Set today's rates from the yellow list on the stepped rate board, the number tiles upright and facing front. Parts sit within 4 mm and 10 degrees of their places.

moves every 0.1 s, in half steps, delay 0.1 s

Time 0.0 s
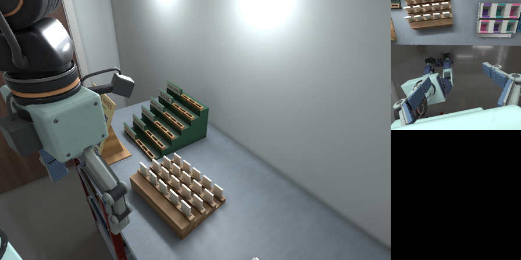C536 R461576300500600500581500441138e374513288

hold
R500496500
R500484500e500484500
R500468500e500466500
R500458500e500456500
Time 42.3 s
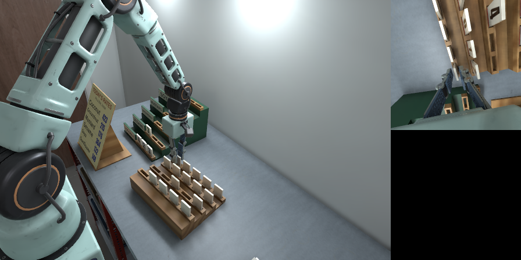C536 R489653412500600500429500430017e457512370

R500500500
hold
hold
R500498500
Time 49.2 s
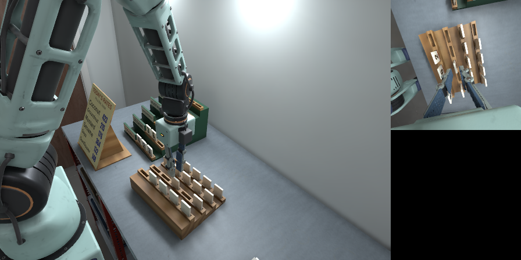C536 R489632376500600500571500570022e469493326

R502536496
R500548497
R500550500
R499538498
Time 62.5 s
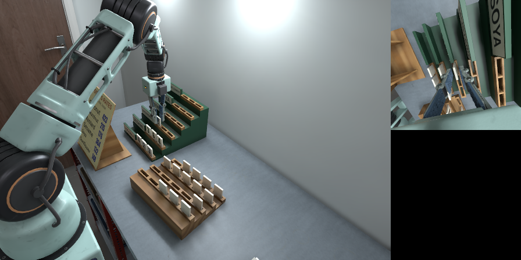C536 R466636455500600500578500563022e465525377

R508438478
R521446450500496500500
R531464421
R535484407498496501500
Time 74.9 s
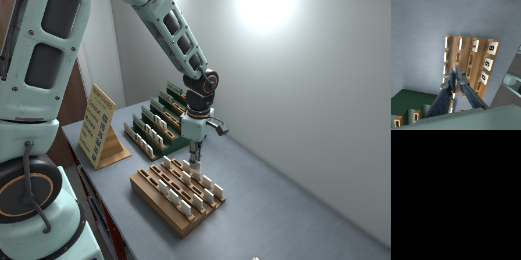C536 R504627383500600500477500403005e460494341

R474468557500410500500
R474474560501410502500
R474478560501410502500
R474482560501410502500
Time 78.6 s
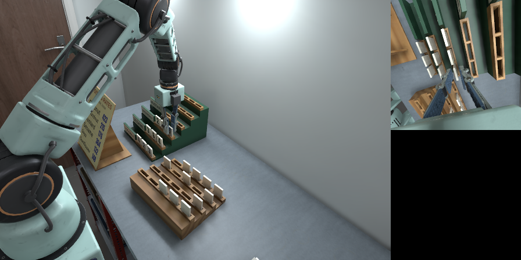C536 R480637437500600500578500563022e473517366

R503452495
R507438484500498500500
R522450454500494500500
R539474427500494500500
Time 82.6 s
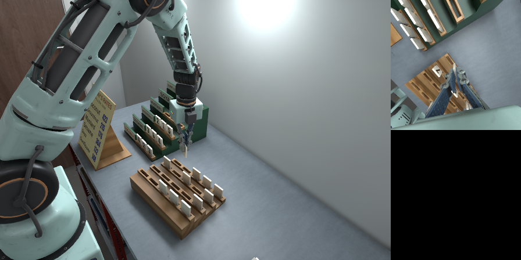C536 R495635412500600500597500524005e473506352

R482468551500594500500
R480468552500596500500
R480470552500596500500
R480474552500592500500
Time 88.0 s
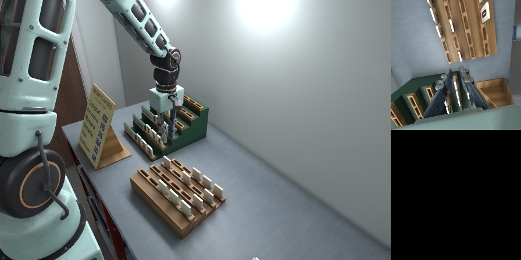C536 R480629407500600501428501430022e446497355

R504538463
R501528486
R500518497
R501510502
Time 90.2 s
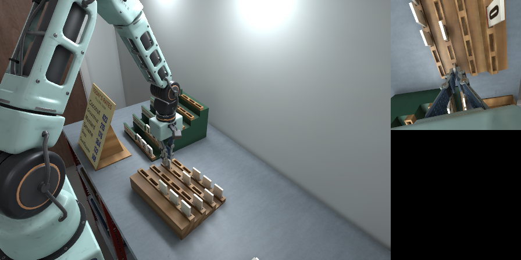C536 R480648403500600500429500430005e451505365

R500454516500484500500e499478473
R501440530500468500500e499478470
R503444539501442502500e504486479
R501458543501422502500e512496490
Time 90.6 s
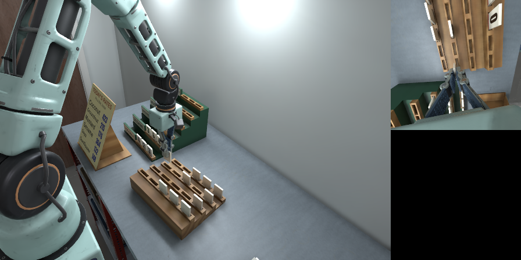C536 R480639406500600500438500421005e450501360

R501468546500412500500
R501472543500414500500
R501472543501412502500
R501472543501412502500
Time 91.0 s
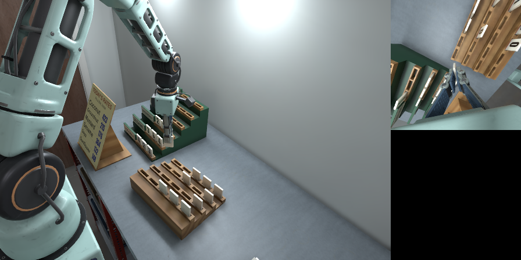C536 R480630417500600500505500400005e455501358

R501474543500412500500
R501474546500410500500
R503476544501414502500
R503476544501412502500
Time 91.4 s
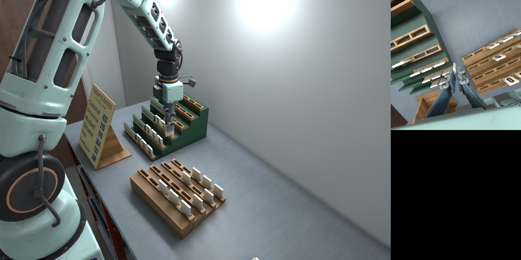C536 R481625425500600499559499420005e458503359

R501476546501412502500
R501478546503412500500
R501478546502412499500
R503478544500412500500
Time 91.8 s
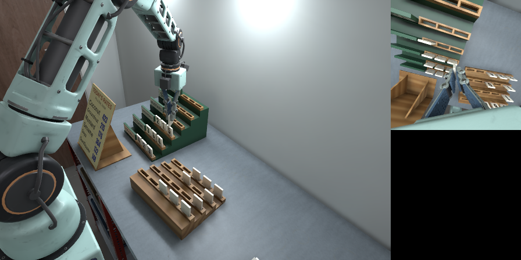C536 R481619436500600500598500482005e464508362

R501480548501412502500
R502482550501414502500
R503482557502426499500
R502488560502444499500
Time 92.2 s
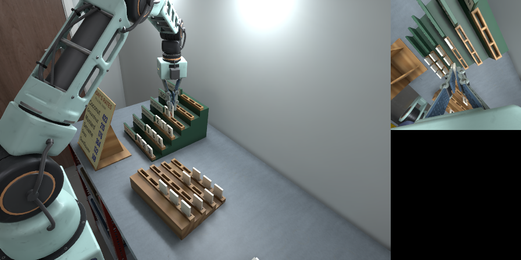C536 R482615446500600499592501540005e468513365

R500502541502468499500
R501516517
R500516503503498500500
R500512500
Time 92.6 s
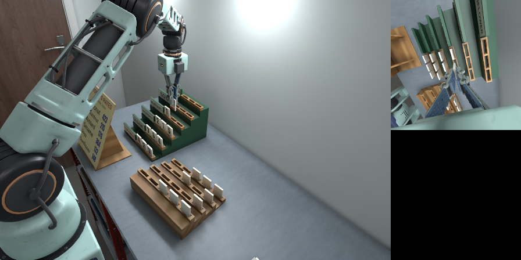C536 R482615454500600500578500562005e469520371

R500506500
R500504500
hold
hold
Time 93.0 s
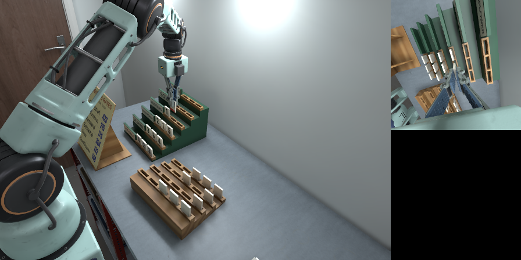C536 R482617454500600500578500563005e470521371

hold
R499518498
R499536496
R499544496
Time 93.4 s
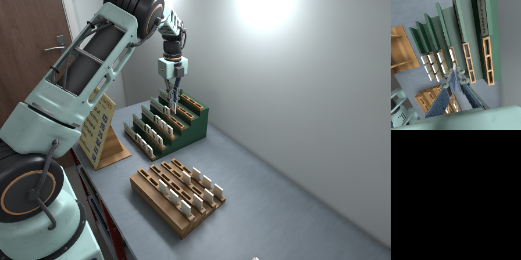C536 R482620454500600500578500563005e470521372

R502538499
R500532500
R500528500
R500520500
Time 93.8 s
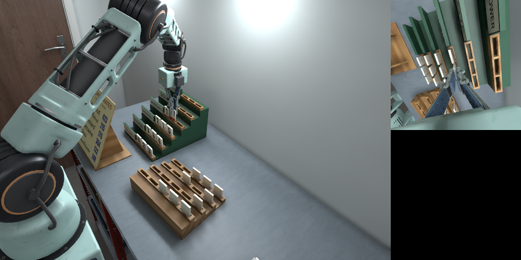C536 R482628454500600500578500563005e471524373

R500514500500500500516
hold
hold
hold
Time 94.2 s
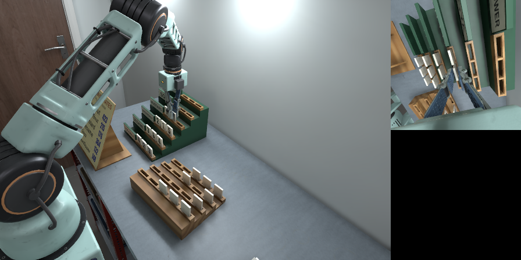C536 R482630454500600500578500563020e471525374

R500498500
R500486500
R500470497
R501444489
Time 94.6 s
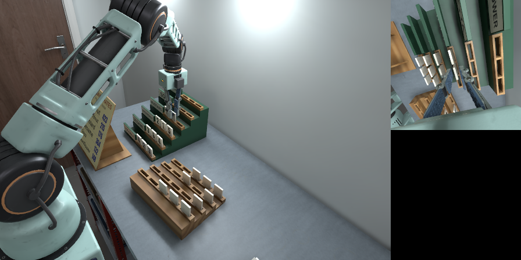C536 R482627454500600500578500563022e471524373

R503428472
R505436439500498500500
R506456410498496501500e505434424
R509474394498496501500e504434417
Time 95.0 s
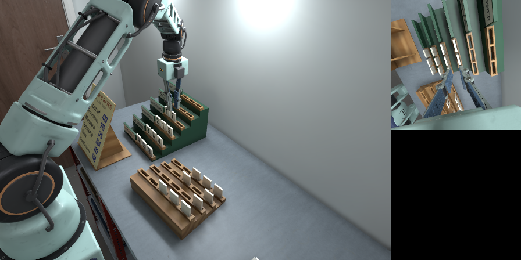C536 R483615444500600501577499564022e470515365

R511488390e496440419
R510498389498496501500e488446422
R508502393498496501500e485454427
R509506394497496500500e481460433
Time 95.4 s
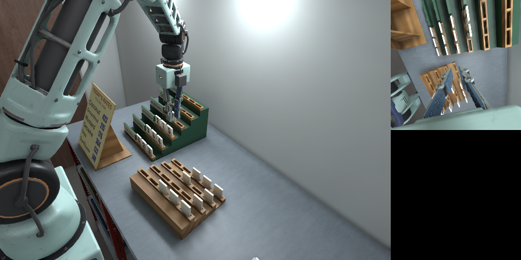C536 R485613420500600501575499566022e469501347

R510510392
R510512389498496501500
R510514392
R509518394498498501500
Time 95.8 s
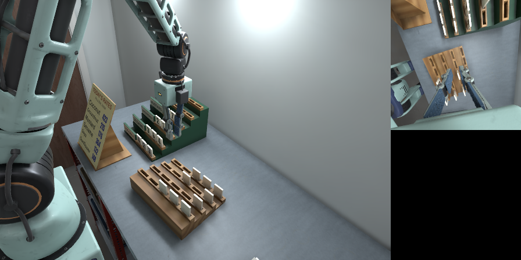C536 R487615396500600501574499568022e463492332

R508520396497496500500
R508524393
R509526394500498500500
R510528404500496500500
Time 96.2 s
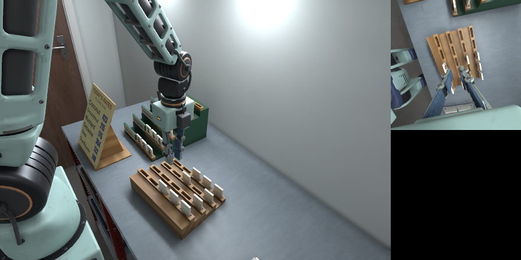C536 R489621370500600501572499569022e455487320

R507530420
R504530451
R502526480
R502518496
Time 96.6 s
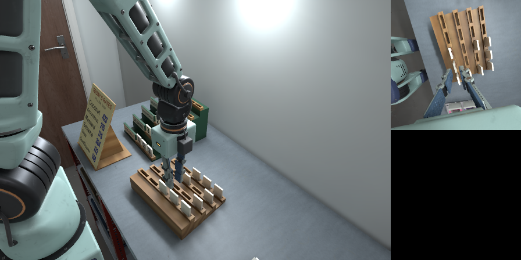C536 R490627358500600501571499570022e456487317

R500510500
hold
hold
hold
R499516496
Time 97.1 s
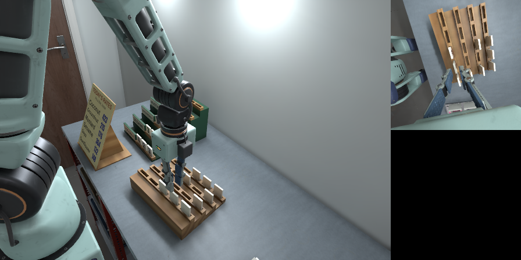C536 R490628358500600500571500570022e457487318

R498534494
R499548496
R502550499
R500538500
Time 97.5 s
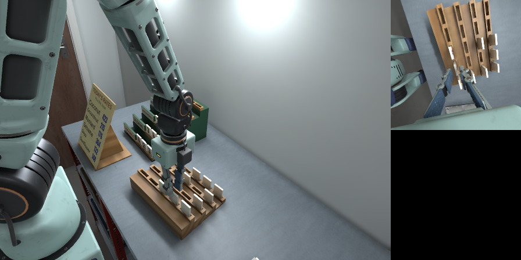C536 R490635357500600500571500570022e463490320

R498522501500500500478
R499510498
hold
hold
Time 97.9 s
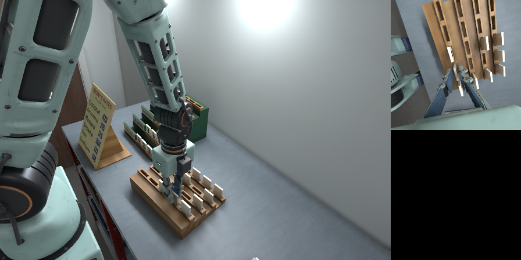C536 R489641357500600500571500570013e468492323

hold
hold
R500498500
R500486500
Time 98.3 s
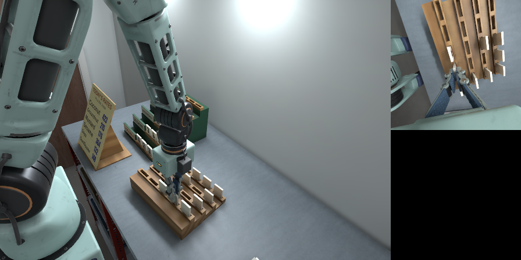C536 R490641357500600500571500570005e468492323

R500472503
R499446508500508500500
R501426517500520500500
R500422538500544500500
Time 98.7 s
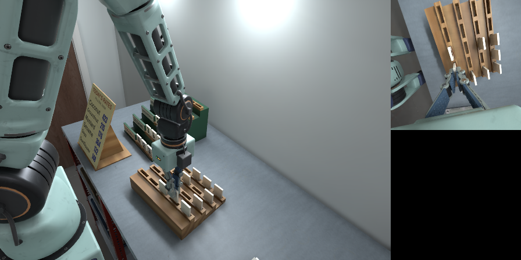C536 R490634358500600500573500569005e462489320

R498430558498570501500
R500446570498584501500
R501458571500590500500
R501468574501592502500
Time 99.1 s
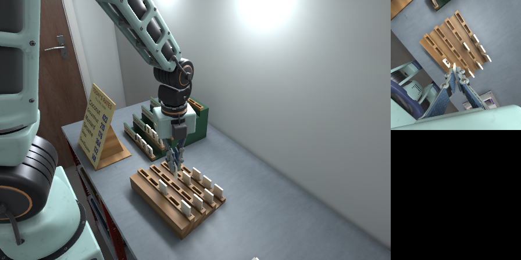C536 R490619369501600499596500529005e452486320

R499476575501590502500
R499482575500590500500
R499482578500592500500
R499486578502590499500
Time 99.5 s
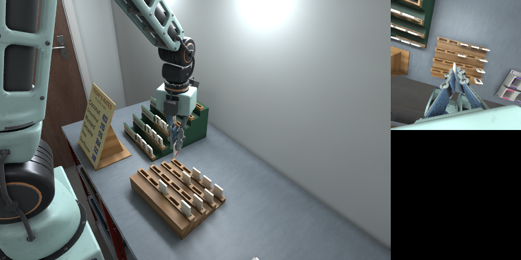C536 R490613385500600499592500461005e454488327

R500490580502590499500
R500492580500592500500
R500494580500594500500
R500496580502592499500
